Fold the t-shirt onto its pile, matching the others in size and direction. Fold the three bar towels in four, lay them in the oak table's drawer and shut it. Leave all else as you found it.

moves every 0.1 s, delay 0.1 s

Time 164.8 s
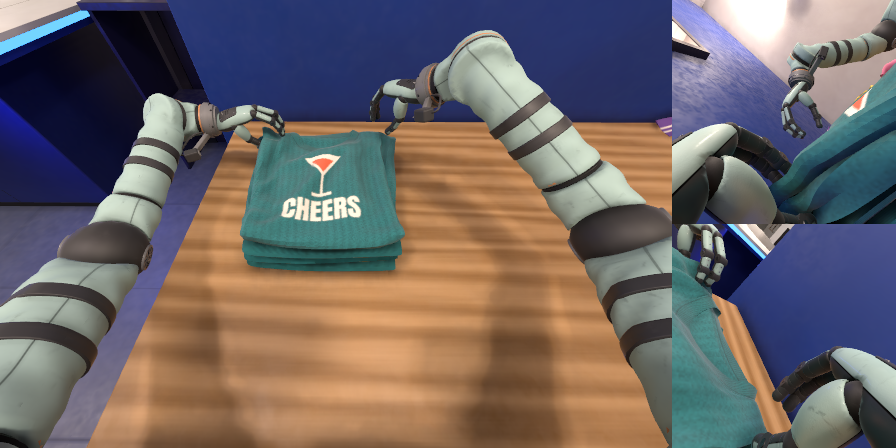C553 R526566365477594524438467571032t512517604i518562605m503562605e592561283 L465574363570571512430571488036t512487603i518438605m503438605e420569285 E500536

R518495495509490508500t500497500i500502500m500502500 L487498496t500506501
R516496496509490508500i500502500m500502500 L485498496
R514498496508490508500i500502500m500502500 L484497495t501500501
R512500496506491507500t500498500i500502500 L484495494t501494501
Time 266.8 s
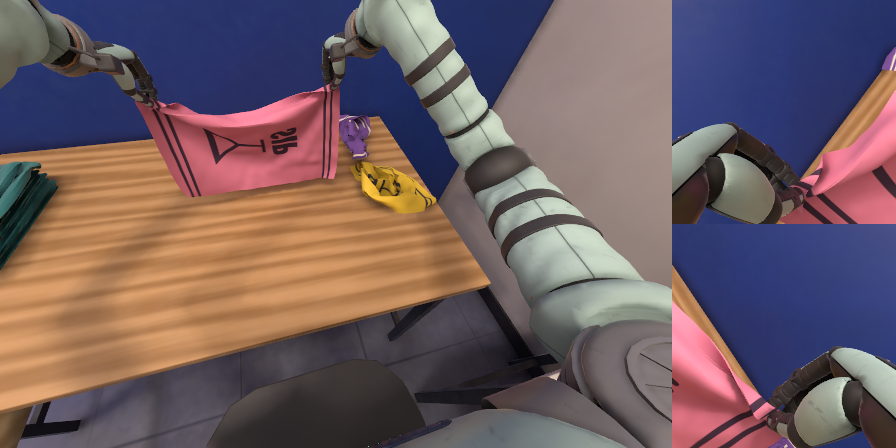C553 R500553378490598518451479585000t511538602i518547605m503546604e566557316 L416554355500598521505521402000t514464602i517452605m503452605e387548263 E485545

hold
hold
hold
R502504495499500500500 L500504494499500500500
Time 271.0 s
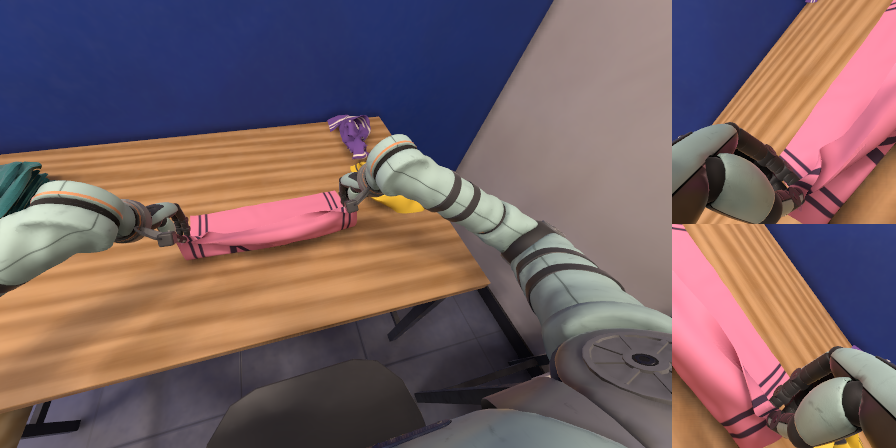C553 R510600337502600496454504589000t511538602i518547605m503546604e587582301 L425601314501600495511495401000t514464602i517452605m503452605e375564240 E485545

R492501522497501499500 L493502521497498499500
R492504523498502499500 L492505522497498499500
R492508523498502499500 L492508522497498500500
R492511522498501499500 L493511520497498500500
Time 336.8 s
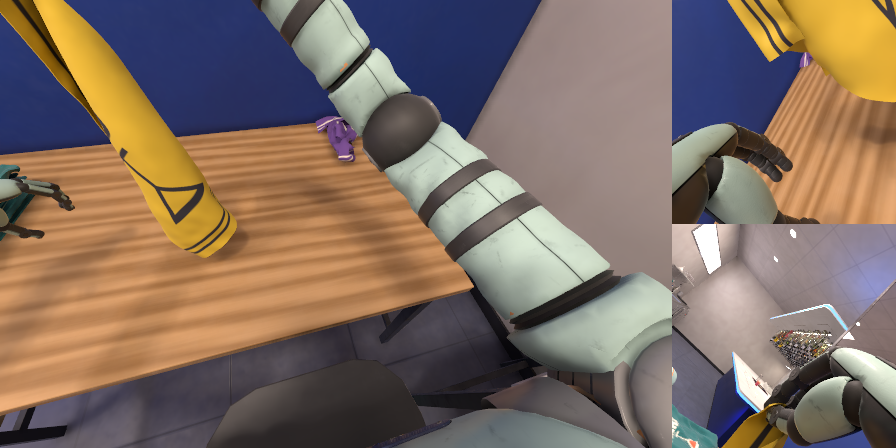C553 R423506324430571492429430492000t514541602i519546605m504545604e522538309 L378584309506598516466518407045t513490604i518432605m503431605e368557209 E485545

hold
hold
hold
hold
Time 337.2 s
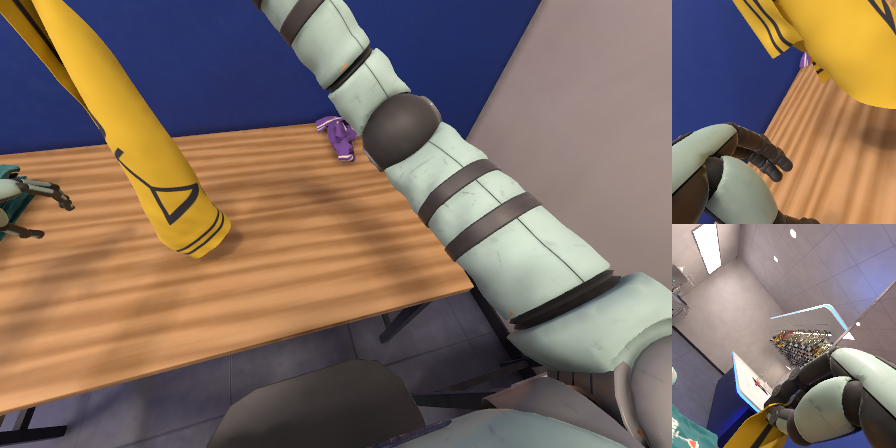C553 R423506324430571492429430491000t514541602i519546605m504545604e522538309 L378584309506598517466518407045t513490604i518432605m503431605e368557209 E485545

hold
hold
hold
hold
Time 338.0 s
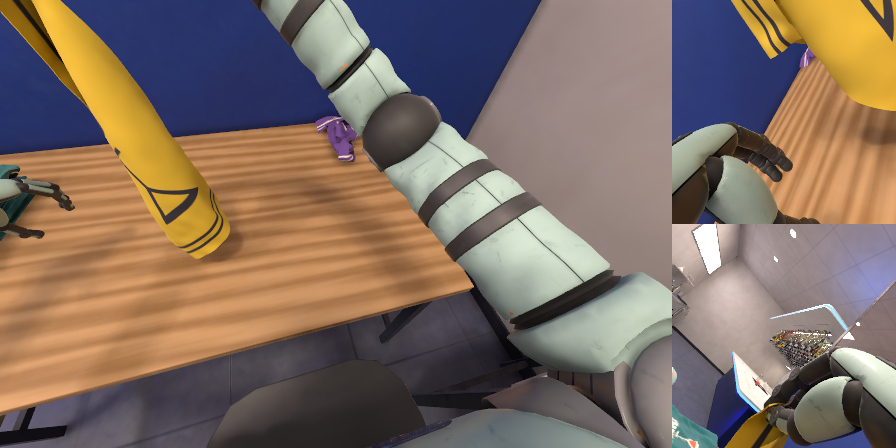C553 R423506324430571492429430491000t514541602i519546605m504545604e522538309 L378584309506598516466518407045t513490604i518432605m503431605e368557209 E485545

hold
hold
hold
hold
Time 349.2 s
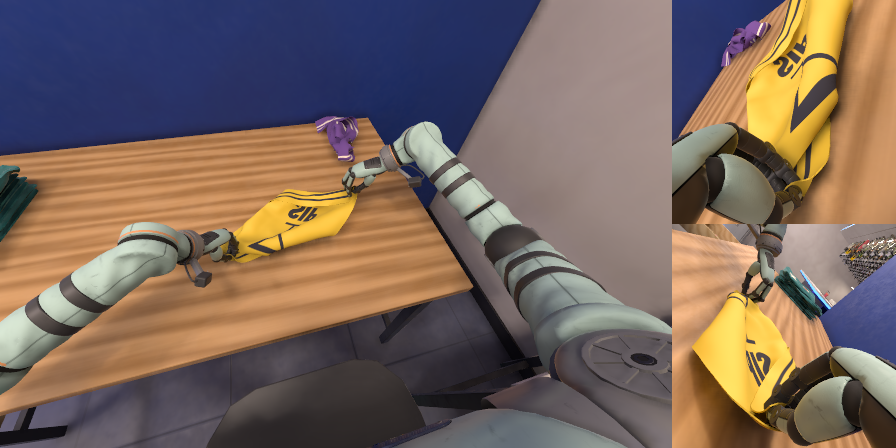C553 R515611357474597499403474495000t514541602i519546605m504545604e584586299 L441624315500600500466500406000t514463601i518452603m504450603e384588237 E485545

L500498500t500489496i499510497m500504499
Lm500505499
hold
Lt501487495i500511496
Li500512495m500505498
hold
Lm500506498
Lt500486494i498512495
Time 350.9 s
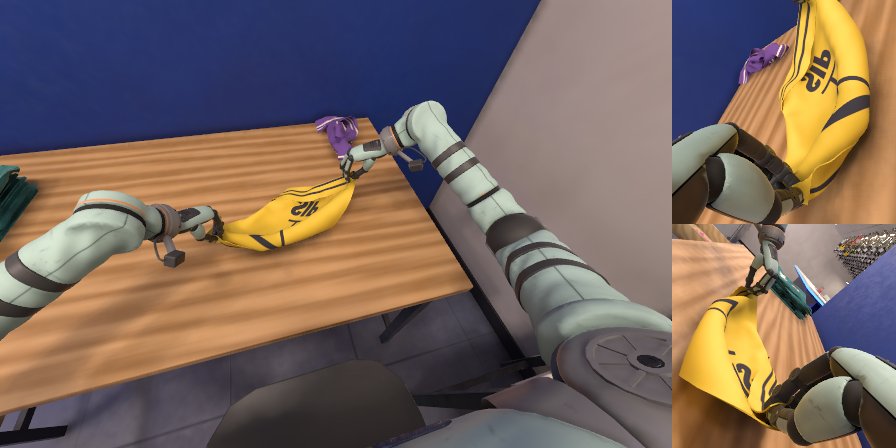C553 R513597359475597499403475499000t514541602i519546605m504545604e583581303 L436606318502600505461505408000t514463602i518453605m503453604e379576239 E485545

R496474503 L486468509503502499500m501505498
R496473503501502500500 L484467511503502499500e496486504
R495473504501502501500 L482467512502502499500e497487505
R495473505500502501500 L481468513502502499500
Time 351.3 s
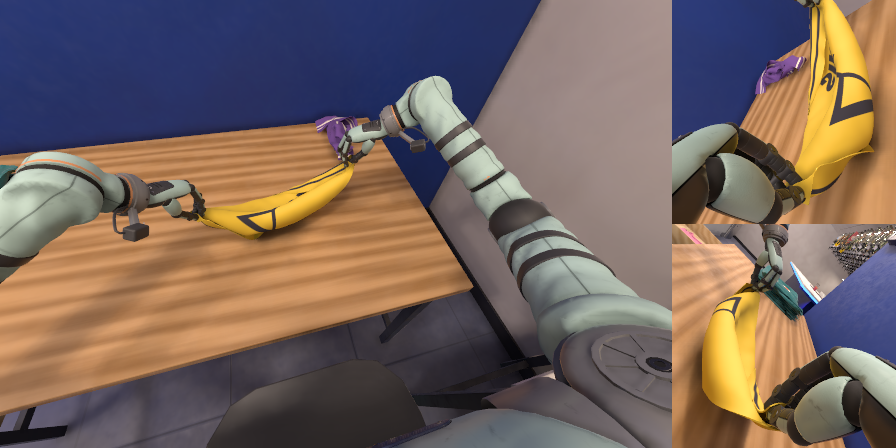C553 R511586361474597501403474502000t514541602i519546605m504545604e583575307 L429592324504600508458509410000t515463603i519453605m504454604e376569240 E485545

R495472505500502500500 L480468514503502499500
R495472504500503500500 L480468514503502499500
R495473504500503500500 L480468513503501499500
R496474504500502500500 L480469513503501499500
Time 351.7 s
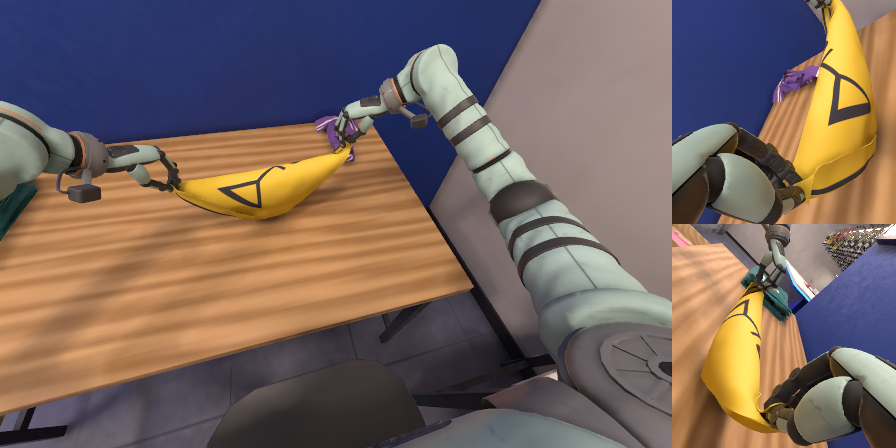C553 R508574364474597501404474506000t514541602i519546605m504545604e580567310 L420578330506599512456513411000t515463603i519453605m504454604e376562243 E485545

R496474504500502500500 L481470512502502499500
R495475505501502500500 L482471512502502499500
R495476504501502500500 L483473511503502499500
R496477504500502500500 L484475510503501499500
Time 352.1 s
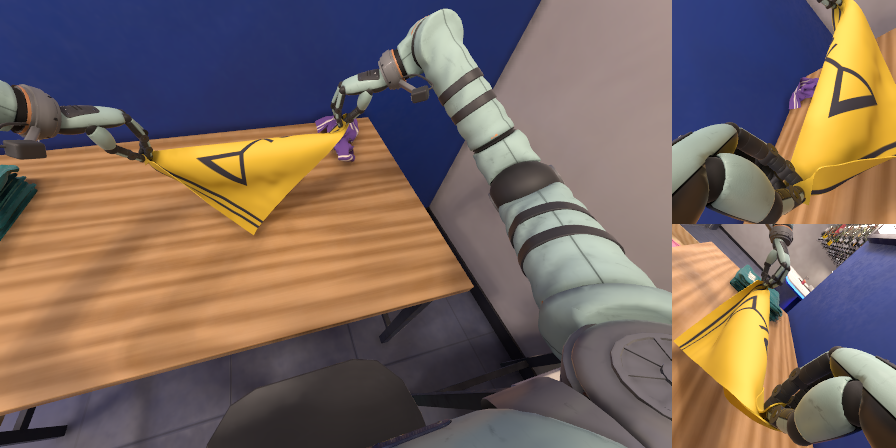C553 R506564366475597502404475508000t514541602i519546605m504545604e577560313 L411566336509598515453517413000t515463603i519453605m504453604e376557246 E485545

R497479503500502500500 L486477509502501499500
R497481503501502500500 L487478508502501500500
R497483503501502501500 L488481507502501500500
R498486502 L490484506
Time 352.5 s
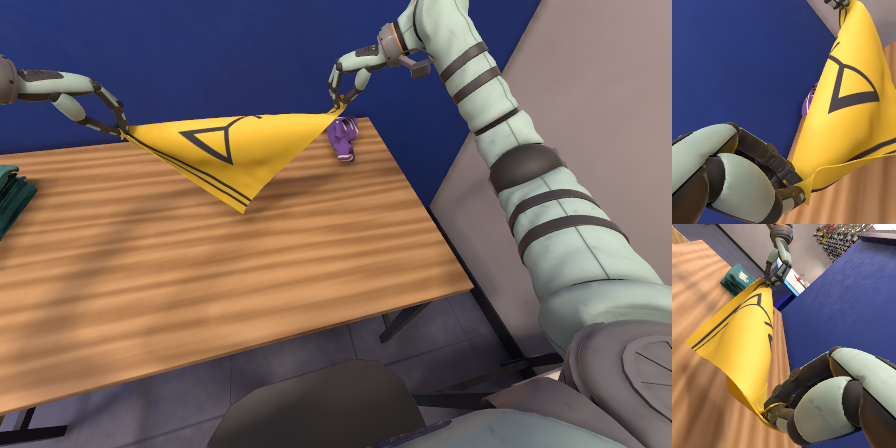C553 R504556368474597503404474511000t514541602i519546605m504545604e575555315 L405557340510598518452520415000t515463603i519453605m504453604e378552250 E485545

R499491500500501500500 L495490503501500500500
hold
Li498513495
hold
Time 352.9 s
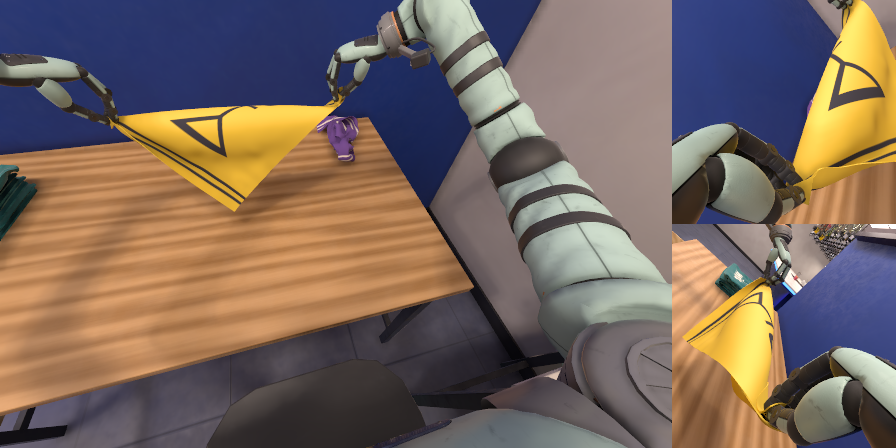C553 R504554369474597503404474512000t514541602i519546605m504545604e574553315 L404555341510598518452521415000t515464603i519453605m504453604e378551251 E485545

hold
Lt501484493
Li499513494
hold
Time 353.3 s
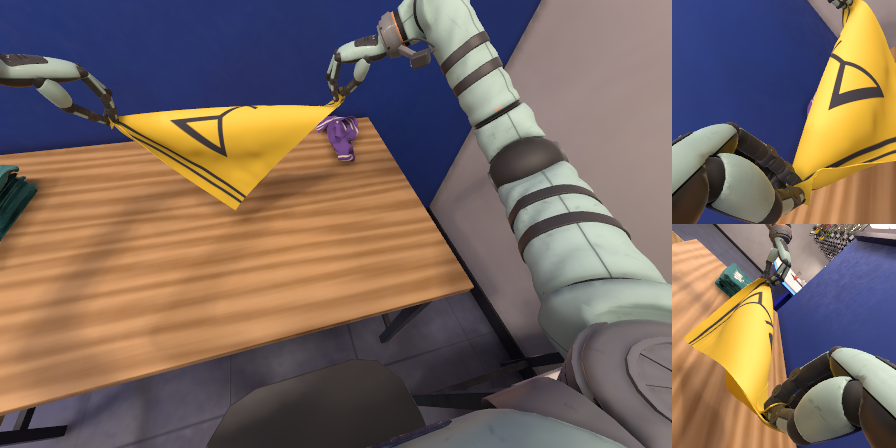C553 R504554369474597503404474512000t514541602i519546605m504545604e574553315 L404555341510598518452521415000t514464603i518453605m504453604e378551251 E485545

L500498499
hold
hold
hold
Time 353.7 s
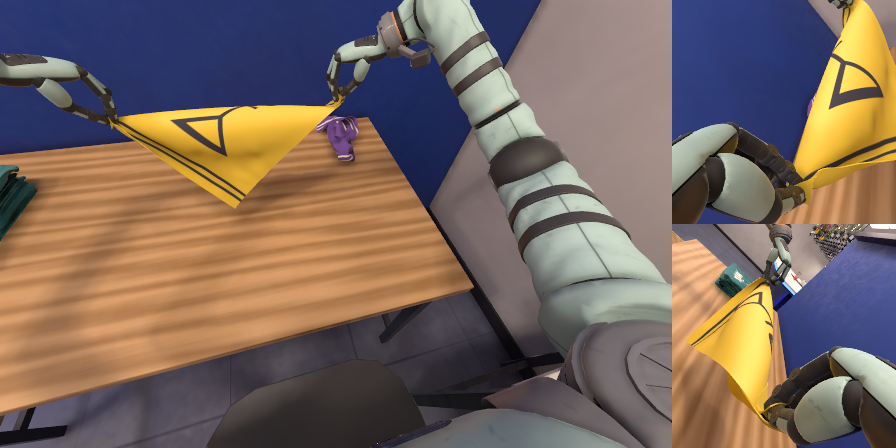C553 R504554369474597503404474512000t514541602i519546605m504545604e574553315 L404555342510598518452521415000t515464603i519454605m504453604e378551251 E485545

hold
hold
hold
hold
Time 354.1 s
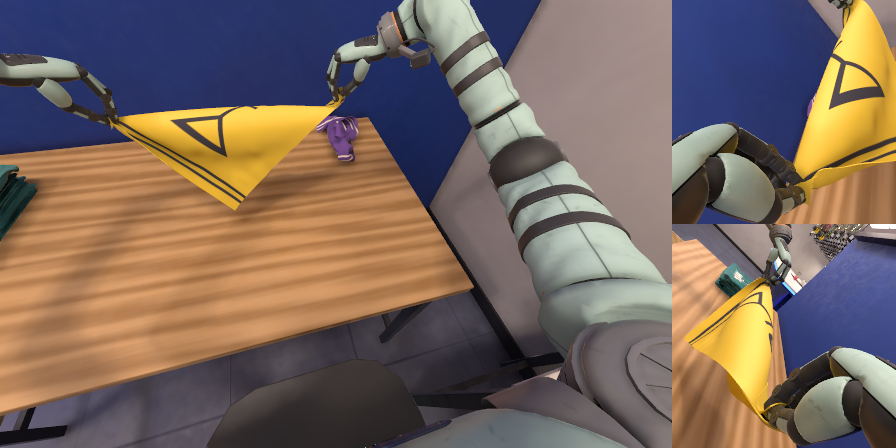C553 R504554369474597503404474512000t514541602i519546605m504545604e574553315 L404555342510598518452521415000t515464603i519454605m504453604e378551251 E485545

hold
hold
hold
hold
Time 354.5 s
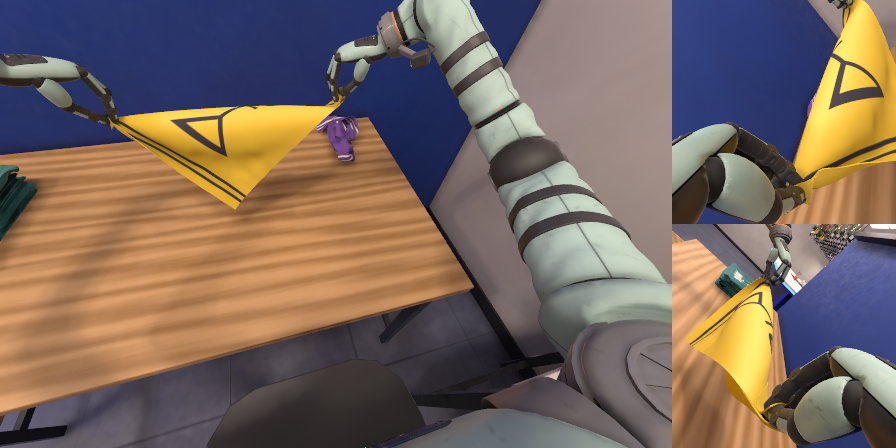C553 R504554369474597503404474512000t514541602i519546605m504545604e574553315 L404555342510598518452521415000t515464603i519454605m504453604e378551251 E485545

hold
hold
hold
hold
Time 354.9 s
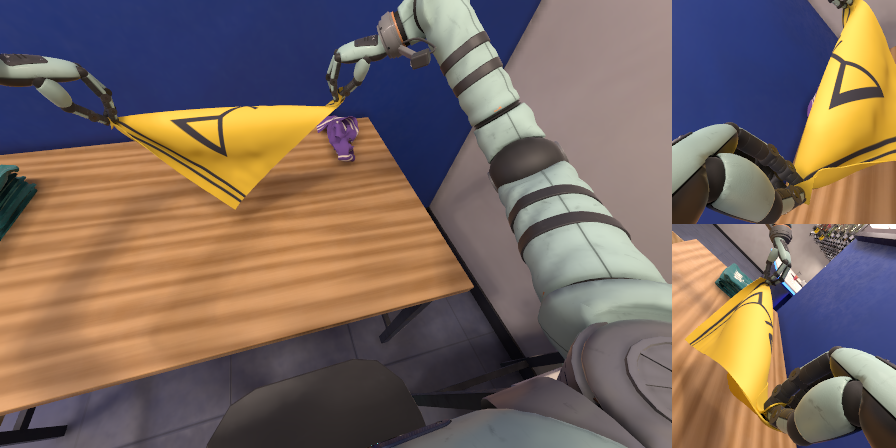C553 R504554369474597503404474512000t514541602i519546605m504545604e574553315 L404555342510598518452521415000t515464603i519454605m504453604e378551251 E485545

hold
hold
R499504505500501500500 L499505506
R497510511500503500500 L498512513
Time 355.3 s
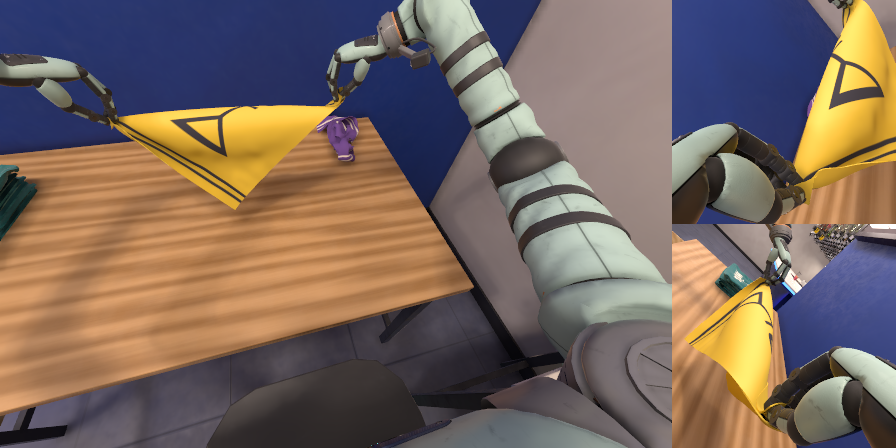C553 R504555370474597503404474512000t514541602i519546605m504545604e573554315 L403556343510598518452521415000t515464603i519454605m504453604e379552252 E485545

R496514513500504500500 L498515515500500500500
R496516512500504500500 L498517513
R497517508501504500500 L499518508
R498517504501505500500 L500519503
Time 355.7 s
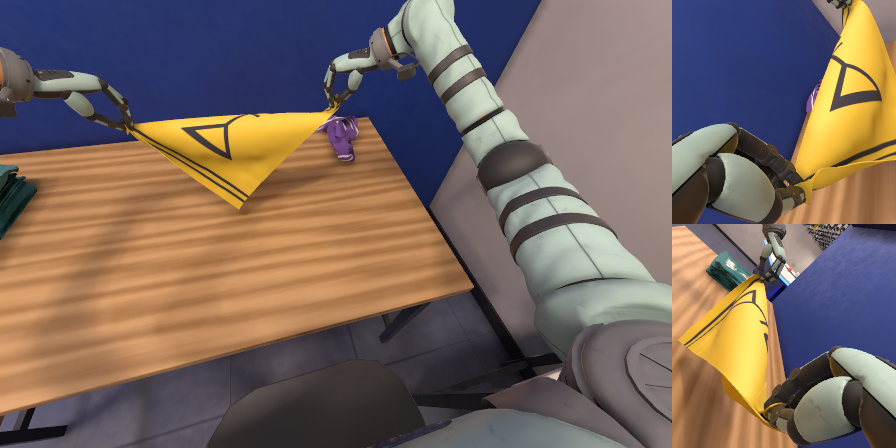C553 R502563375475597505405474518000t514541602i519546605m504545604e571557315 L402564349511598518451521415000t515464603i519454605m504453604e382555255 E485545

R500519499 L502521496501500500500
R502521493500502500500 L503523489
R504522486 L505523481501500500500
R506521480 L507521476501500499500
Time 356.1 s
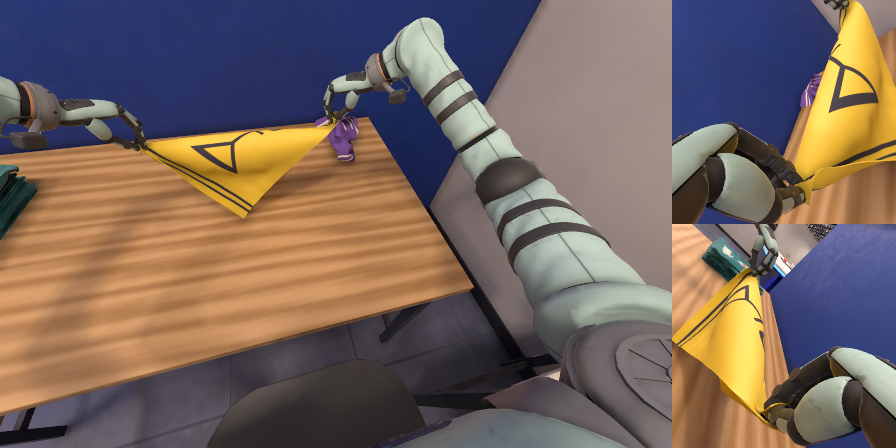C553 R502573373475597506406474522000t514541602i519546605m504545604e574564313 L404575345511598519451522415000t515464603i519454605m504453604e380562249 E485545

R507517476 L507516472501500499500
R508513473 L508512469501500499500
R509510470 L509511466e492513472
R509509469 L509511466e493511471
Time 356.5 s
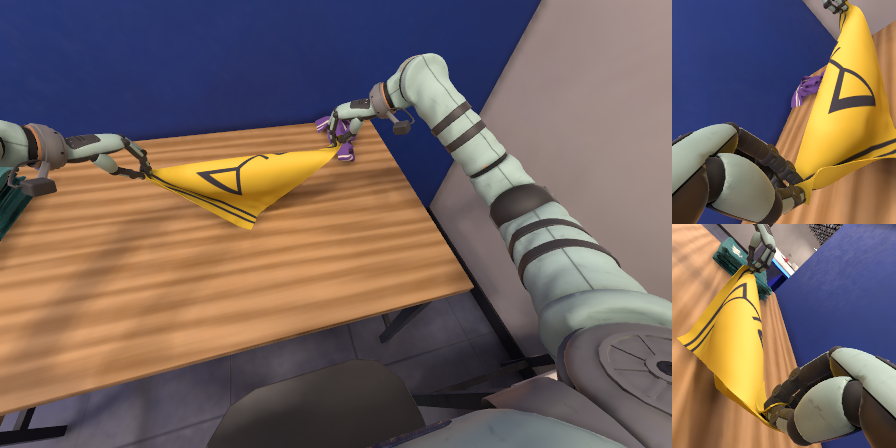C553 R505580362475597507406474522000t514541602i519546605m504545604e584572307 L407582332511597521452524416000t515464603i519454605m504453604e375568237 E485545

R509510469 L509514468500500499500e493508471
R508512470 L508517469
R508515473 L507519471500501499500
R508517475e513516484 L508521473
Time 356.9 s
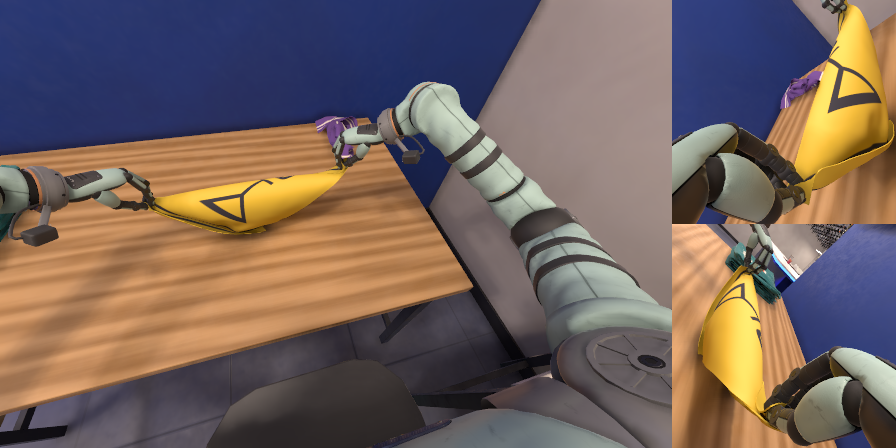C553 R509586350475597507406474522000t514541602i519546605m504545604e593577300 L410590319512597522452525416000t515464603i519454605m504453604e372572223 E485545

R507519475 L507523474500500500500
R506519476 L507523474
R507519476 L507522475
R507519477 L506522476500500499500
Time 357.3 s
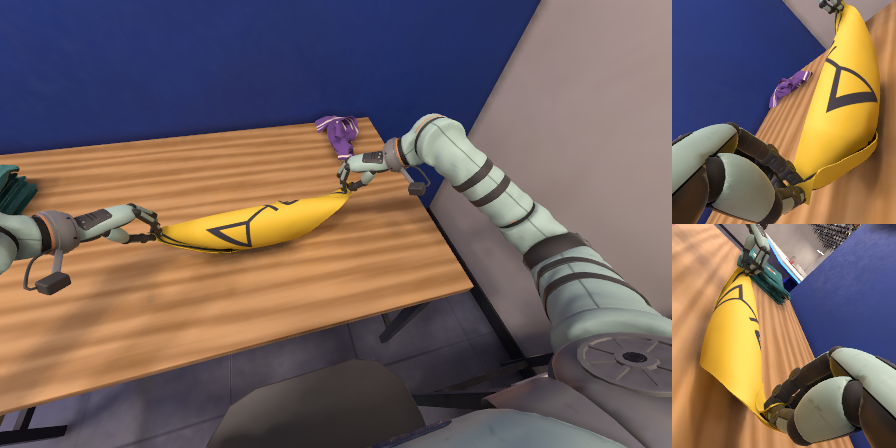C553 R512595339475597506406474522000t514541602i520546605m504545604e599584292 L414600308512597522452526416000t515464603i519454605m504453604e372576211 E485545

R506517478 L506521478501500499500e507514479
R506515479 L506520479e507513479
R506515480 L505519481e507511481
R505514481 L505518482
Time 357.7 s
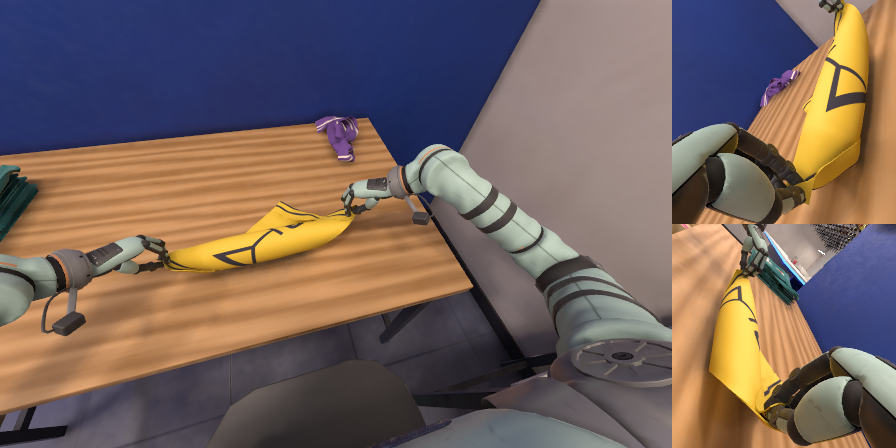C553 R514603330475597506406474522000t514541602i520546605m504545604e604589284 L416610299513596524452527416000t515464603i519454605m504453604e375582201 E485545

R505513483 L505517483
R505512484 L505516485500501500500
R504510486 L504514487
R503508488e502508489 L503511489500500500500
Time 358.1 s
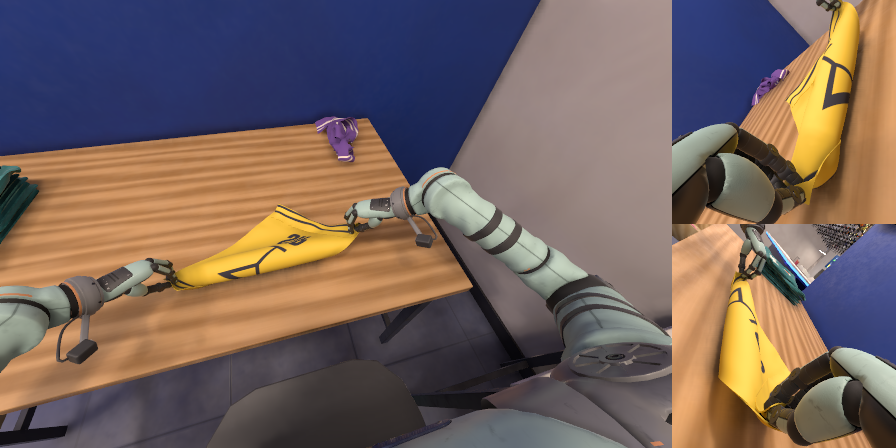C553 R516609323475597506406474522000t514541602i520546605m504545604e607592278 L418618293514596523452527417000t515464603i519454605m504453604e378585195 E485545

R502504493 L502506493
hold
hold
hold
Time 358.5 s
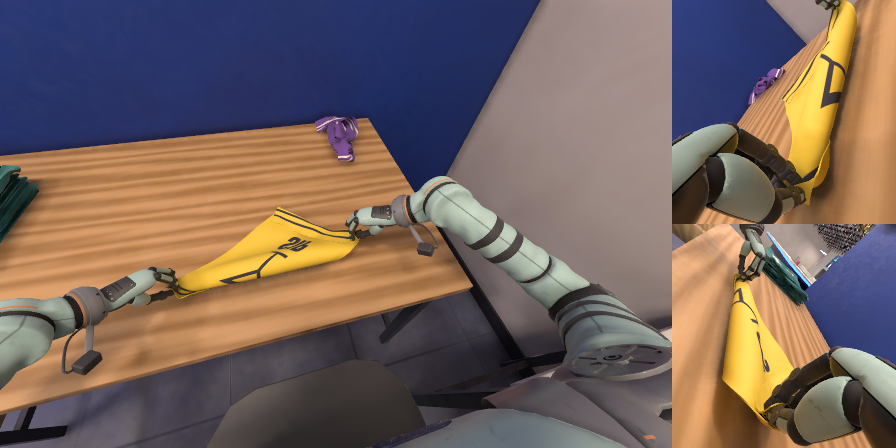C553 R516610322475597506406474522000t514541602i519546605m504545604e607593276 L418620291514596523452527417000t515464603i519454605m504453604e379586193 E485545

hold
L500498499
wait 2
R500499499e504493503 L500499499501500500500
Re512479509
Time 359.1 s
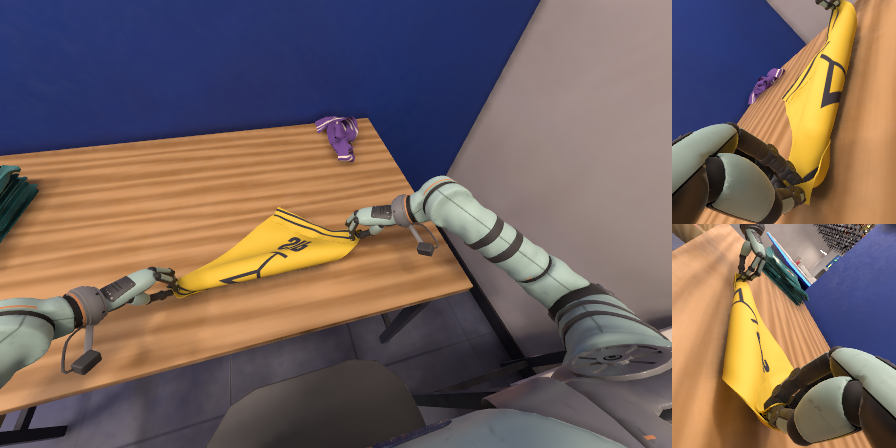C553 R516610322475597506406474522000t514541602i520546605m504545604e607592276 L418620291514596524452528417000t515464603i519454605m504453604e379586193 E485545

Re516468513
Re514465513
Re511466512
hold
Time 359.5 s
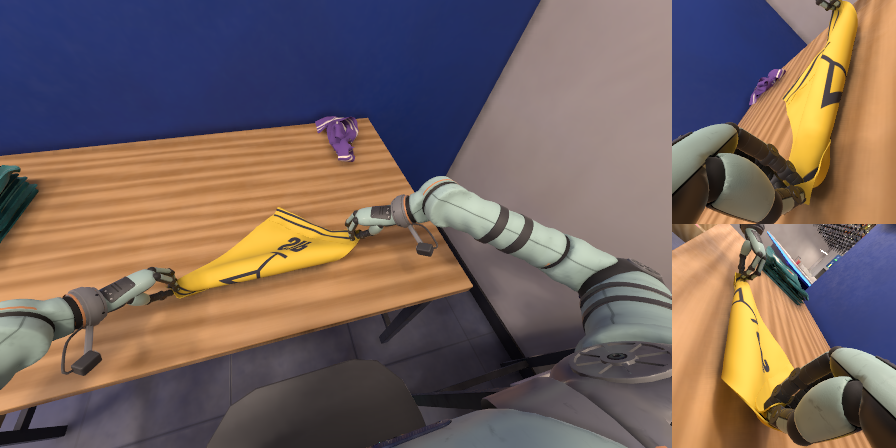C553 R516611322475597506406474522000t514541602i520546605m504545604e613577282 L418620291514596524452528417000t515464603i519454605m504453604e379586192 E485545

Re502492503
hold
R501499499
hold
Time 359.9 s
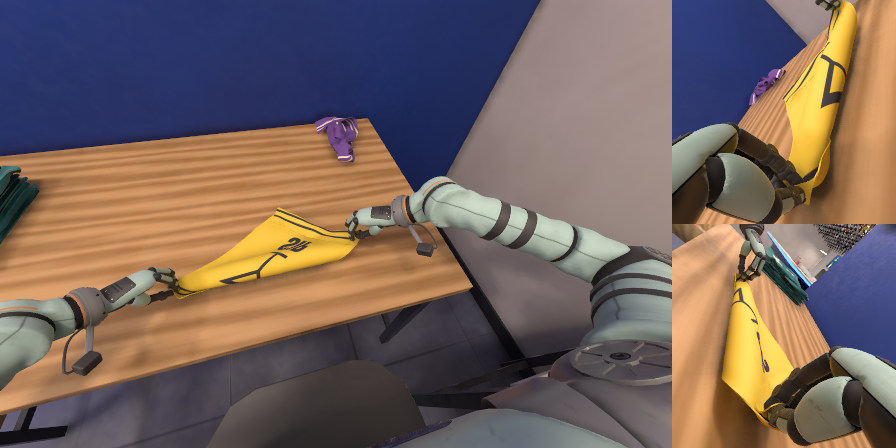C553 R516611322475597506406474522000t514541602i520546605m504545604e614575283 L418620291514596524452528417000t515464603i519454605m504453604e379586192 E485545

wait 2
R500497501500504499500
R499496503500508499500
R499495505500510499500
R498495506499512499500
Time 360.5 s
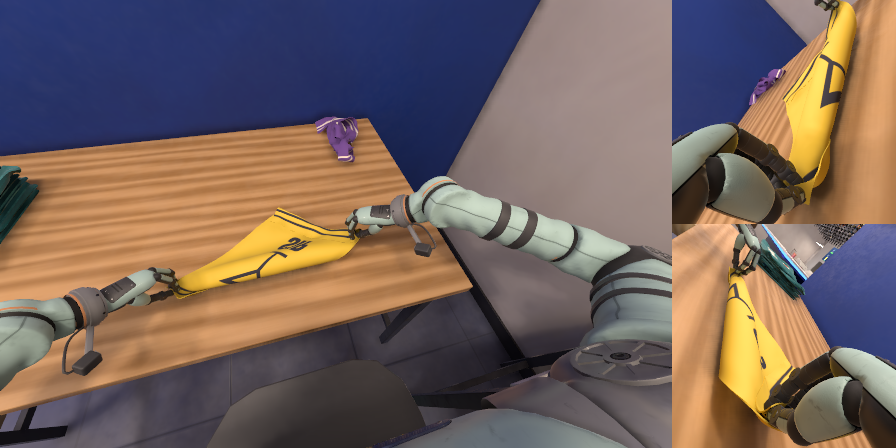C553 R516610323476597507408475529000t514541602i520546605m504545604e614575283 L418620291514596524452528417000t515464603i519454605m504453604e379586192 E485545

R497495507499514498500
R497496507499515498500
R497497508499515498500
R497497509499516498500
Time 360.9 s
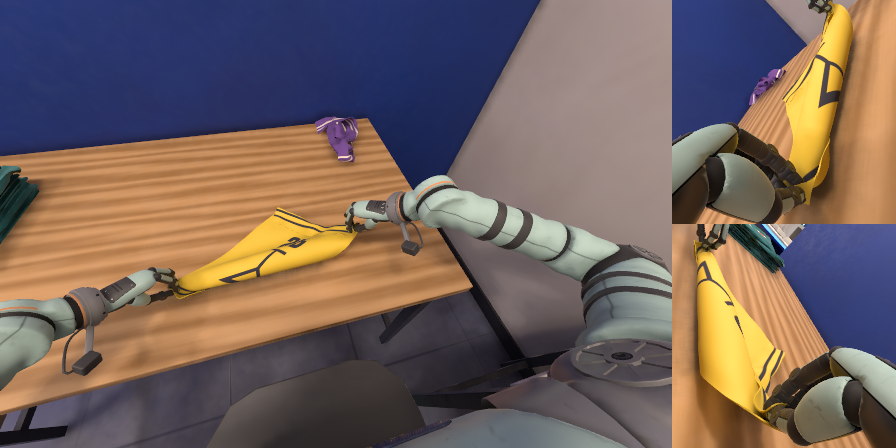C553 R515609327481598510415479549000t514541602i520546605m504545604e610578285 L418620291514596524452528417000t515464603i519454605m504453604e379586192 E485545

R496497509500517498500
R496497509500517498500
R496498509499518498500
R495499510499518498500
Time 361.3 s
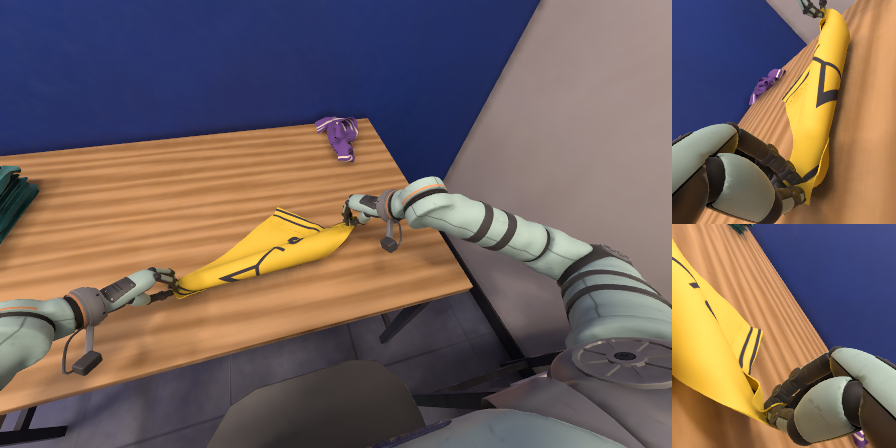C553 R513608331487598513430482569000t514541602i520546605m504545604e604583289 L418620291514596524452528417000t515464603i519454605m504453604e379586192 E485545

R495502510498517498500
R495505509498516498500
R495509508498516499500
R495512509498515499500
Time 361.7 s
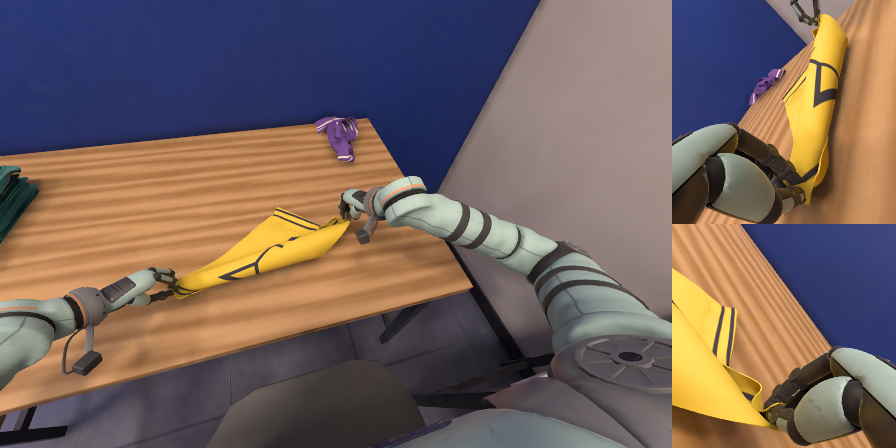C553 R511610336493599512450486585000t514541602i520546605m504545604e595588292 L418620291514596524452528417000t515464603i519454605m504453604e379586192 E485545

R495513508498514498500
R496513507498512498500
R497512506498511499500
R497510504499509499500
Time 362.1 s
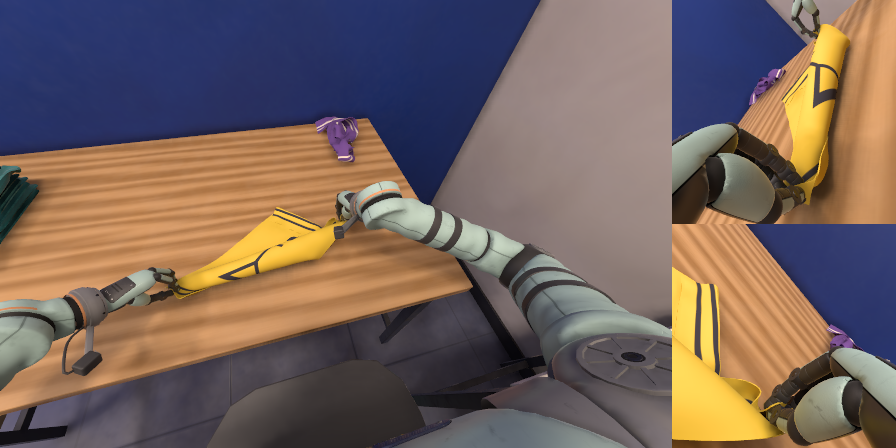C553 R509617340497600509468490594000t514541602i520546605m504545604e587593293 L418620291514596524452528417000t515464603i519454605m504454604e379586192 E485545

R498505502500505500500m500496498
hold
R501499499500500500500
hold
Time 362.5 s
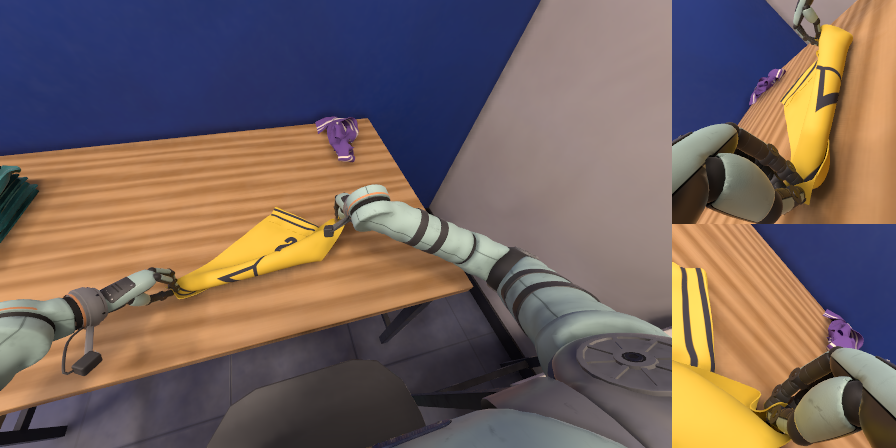C553 R508619341498600509474491596000t514541602i520546605m503545604e585595293 L418620291514596524452528417000t515464603i519454605m504454604e379586192 E485545

L501498500
hold
Rt500507497i498491496m500499499
Rt499496501i499498499m500503501
R501498499t499488502i499504500m500506501
Rt499486503i498505501m500506502
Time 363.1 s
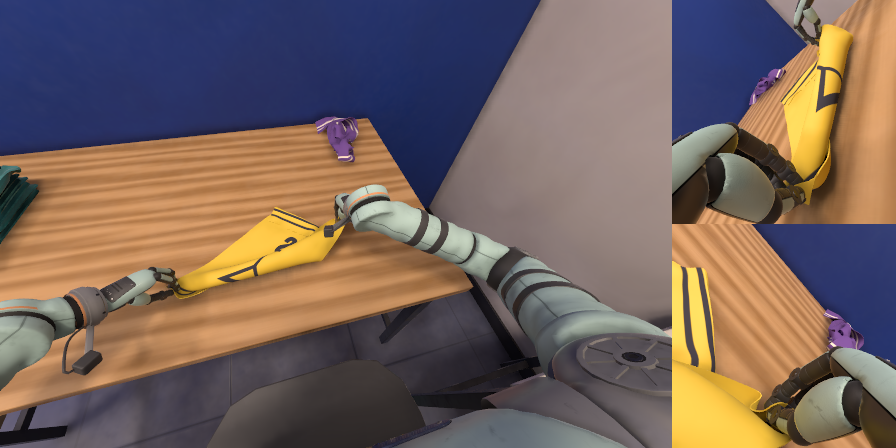C553 R508619341498600509474491596000t514540602i519547605m503546604e585595293 L418620291514596524452528417000t515464603i519454605m504454604e379586193 E485545

Rt499486502i498505500m500506501
Rt499493501
Rt500495500i500504500m500504500
Rt500498500m500502500
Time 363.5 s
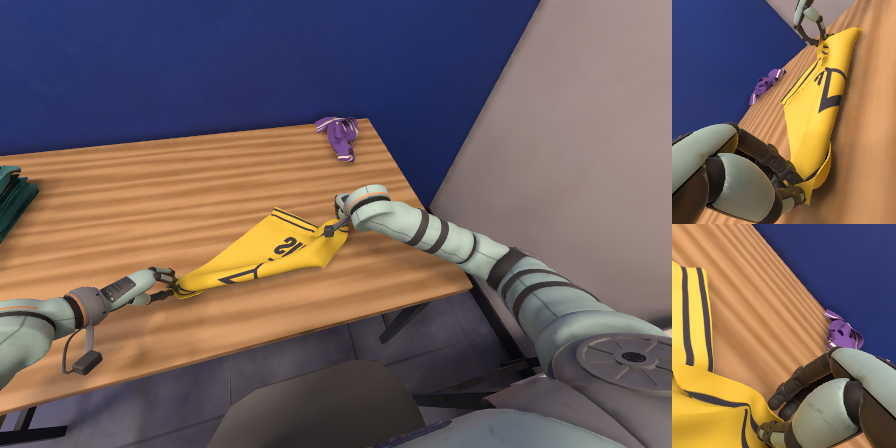C553 R508619341498600509474491596014t512526604i517552605m503552605e585595293 L418620291514596524452528417000t515464603i519454605m504454604e379586193 E485545

hold
Rt500498500i500502500m500502500
Rt500497500i500503500m500504500
Rt500497500m500503500
hold
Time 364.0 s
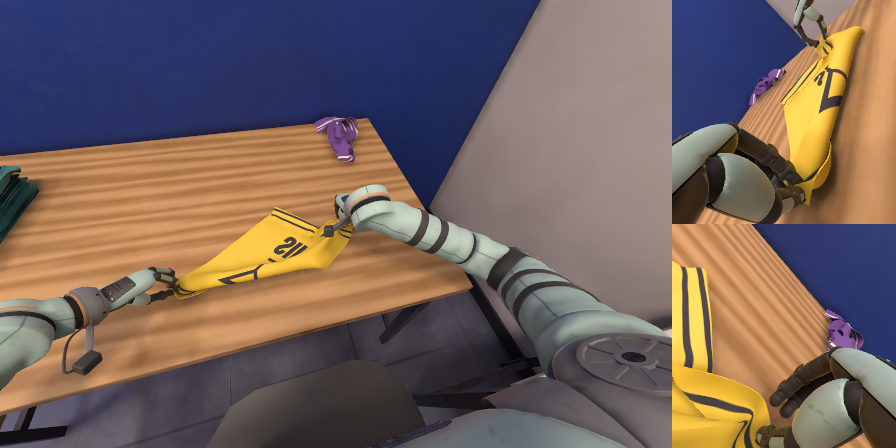C553 R508619341498600509474491596021t512523604i518556605m503556605e585595293 L418620291514596524452528417000t515464603i519454605m504454604e379586193 E485545

Rt500498500i500502500m500502500
Rt500496500i500504500m500504500
hold
hold
R501497500
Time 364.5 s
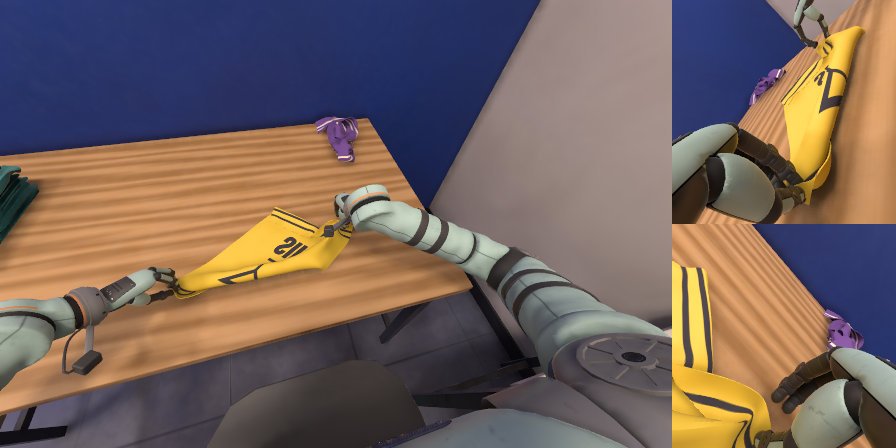C553 R508619341498600509474491596029t512519604i518560606m503560605e585595293 L418620291514596524452528417000t515464603i519454605m504454604e379586193 E485545

R501487502499499500500
R502477504498498499500
R501471507497497499500
R498469511497496499500t500498500i500502500m500502500
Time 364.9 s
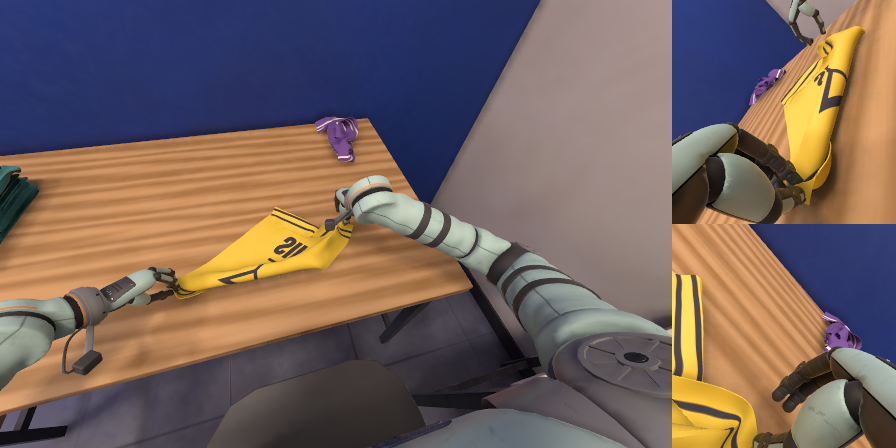C553 R508613342499600506472494596030t512518604i518561606m503561605e584591297 L418620291514596524452528417000t515464603i519454605m504454604e379586193 E485545

R492471515497495499500
R485474517497494499500t500498500
R481480518497494499500t500498500i500501500m500501500
R482485516498495500500i500501500
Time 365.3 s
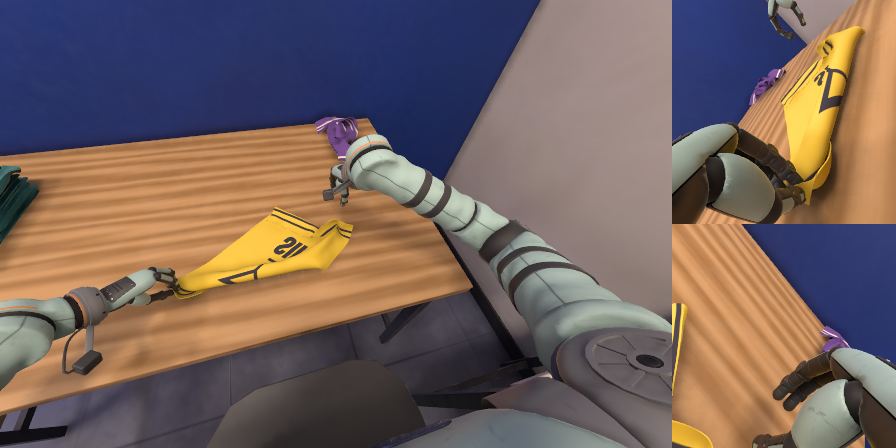C553 R503601349500600501464499593034t512516604i518563606m503563605e577583305 L418620291514596524452528417000t515464603i519454605m504454604e379586192 E485545

R489491509
hold
hold
hold
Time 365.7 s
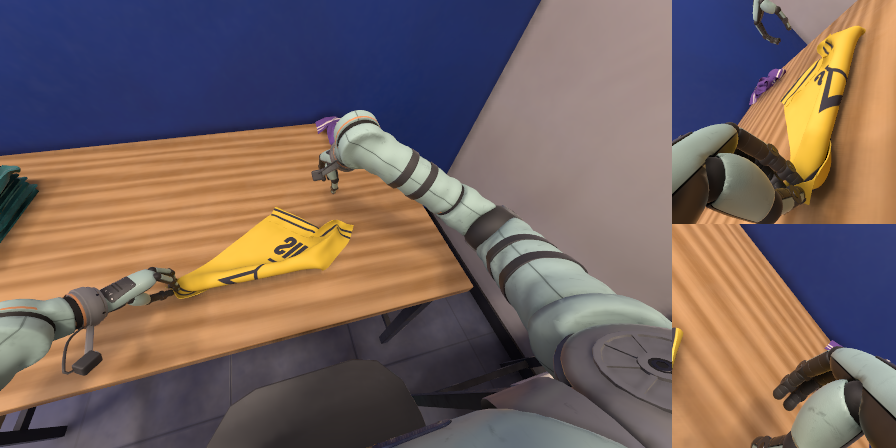C553 R499599353500600500461500592035t512515604i518563606m503563605e574581307 L418620291514596524452528417000t515464603i519454605m504454604e379586192 E485545

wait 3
R501499500
hold
hold
R493499498500495500500t501503500i500496500m500497500
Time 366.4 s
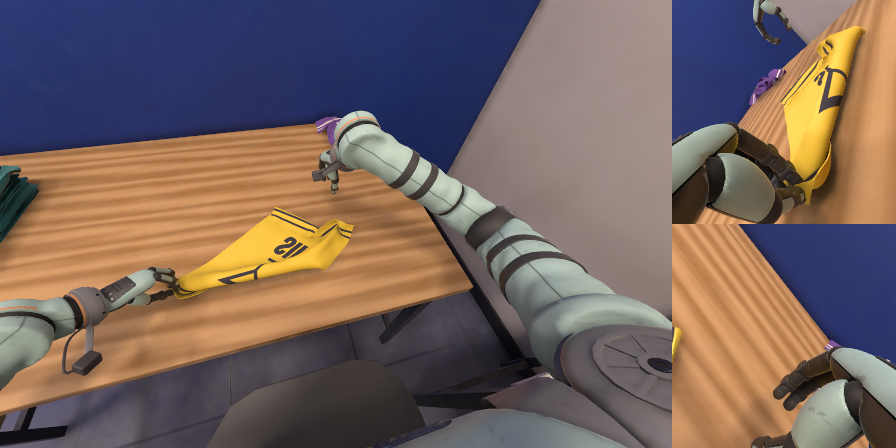C553 R499599353500600500461500592035t512515604i518563606m503563605e574581307 L418620291514596524452528417000t515464603i519454605m504454604e379586192 E485545

R484500496500491500500t501504500i500497500m500498500
R478503494500489500500t501511499i500493499m500496499
R474505494500487500500t500504500i500496500m500496500
R471508493500486500500t500507500i500491500m500491500
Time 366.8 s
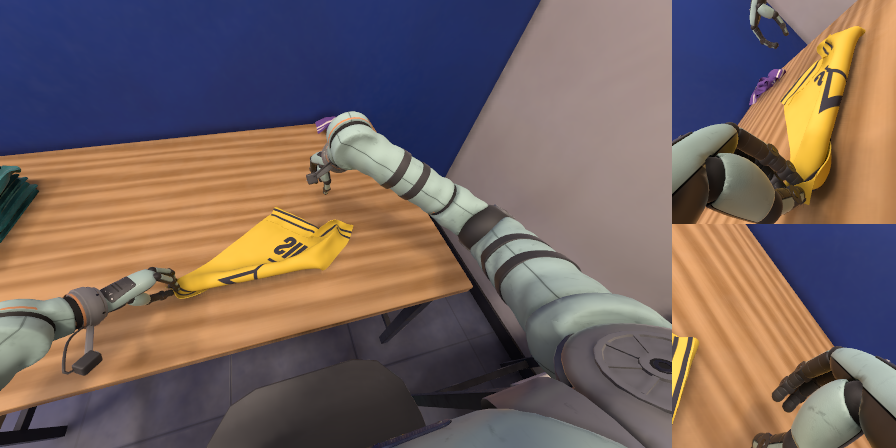C553 R492600351501600500449500586026t513521604i518559605m503560605e568582308 L418620291514596524452528417000t515464603i519454605m504454604e379586192 E485545

R469510492500485500500t500502500i500496500m500496500
R469512492500485501500t500503500i500494500m500495500
R469515492500486501500t500503500i500494500m500495500
R470518492501487501500i500495500
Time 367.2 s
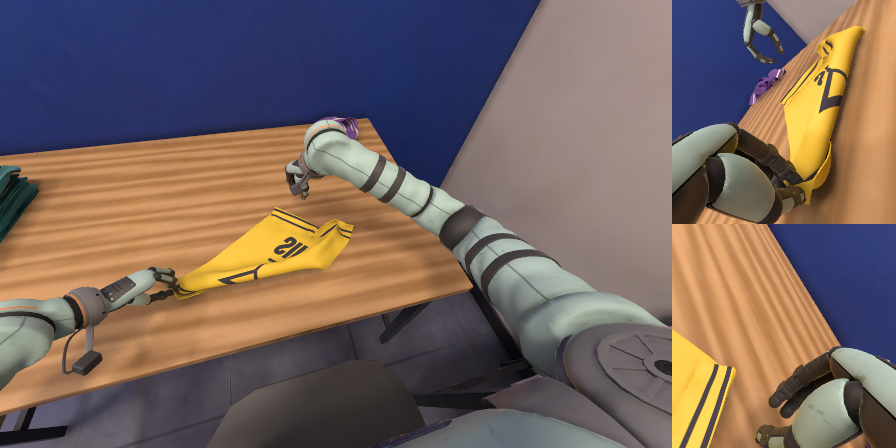C553 R478606348501600500431501572016t513525604i518552605m503554605e559584308 L418620291514596524452528417000t515464603i519454605m504454604e379586192 E485545

R472519492501488501500t500503500i500494500m500495500
R477518493500490501500t500503501i500494500m500494500
R482516494500492501500t500504500i500494500
R490509497t500504500m500494499
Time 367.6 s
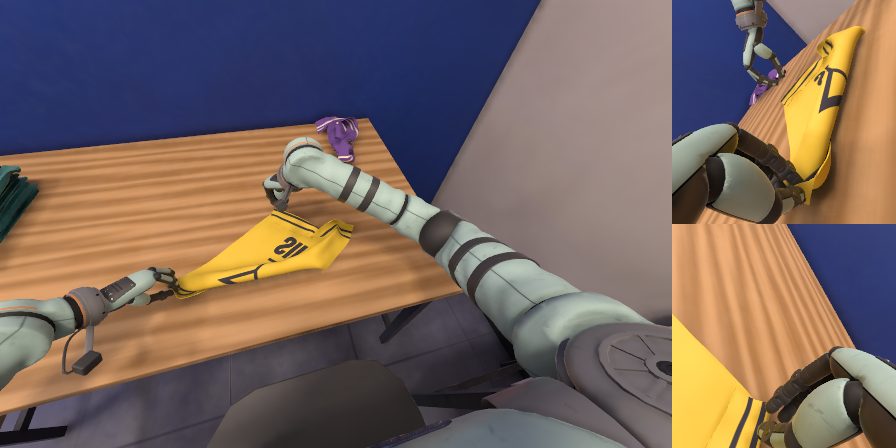C553 R466615345501600500420501560006t513528605i518546606m503547606e551586306 L418620291514596524452528417000t515464603i519454605m504454604e379586192 E485545

R498501499500499500500t500506500m500495500
hold
Rt500505500
R501500499t500505499i500496499m500498499
